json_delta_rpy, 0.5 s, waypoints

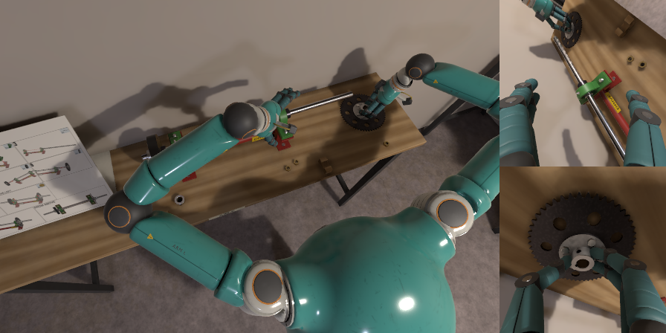R 518 -358 28, 18 20 -96, -72 69 0, 25, tips 0 -23 145, 12 18 145, -12 20 146. L 473 19 211, 31 -63 -71, -52 51 -69, 126, tips 0 75 146, 12 -74 147, -12 -74 147. Base. Camera 100 266 841, 39 -16 -91, -35 -94 1

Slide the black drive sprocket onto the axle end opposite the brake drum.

{"right": {"position": {"x": -0.2, "y": -18.2, "z": 28.7}, "rotation": {"roll": -0.1, "pitch": -0.1, "yaw": 0.2}, "grip": 0.08, "thumb": {"thumb_x": 0.0, "thumb_y": 27.3, "thumb_z": -13.1}, "index": {"index_x": 0.0, "index_y": -20.0, "index_z": -7.9}, "middle": {"middle_x": 0.0, "middle_y": -22.7, "middle_z": -8.8}}, "left": {"position": {"x": 7.1, "y": -6.9, "z": 1.9}, "rotation": {"roll": -0.5, "pitch": 14.8, "yaw": 15.6}, "grip": 0.86, "thumb": {"thumb_x": 0.0, "thumb_y": -12.0, "thumb_z": 0.0}, "index": {"index_x": 0.0, "index_y": 12.0, "index_z": 0.0}, "middle": {"middle_x": 0.0, "middle_y": 12.0, "middle_z": 0.0}}, "base": {"forward": -0.1, "left": -0.3, "turn_left": 0.0}}
